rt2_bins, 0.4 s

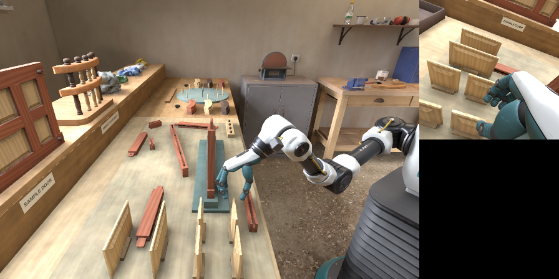R 739 -271 154, 23 23 -95, 77 -64 3, 32, tips 15 23 124, 21 71 125, 4 71 125, -13 71 122, -27 73 109. Base. Camera 1090 145 598, -48 -76 -44, -84 54 1

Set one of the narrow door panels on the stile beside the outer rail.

0 129 132 125 126 139 148 168 128 128 128 128 128 128 128 128 128 128 128 128 128 128 128 128 128 128
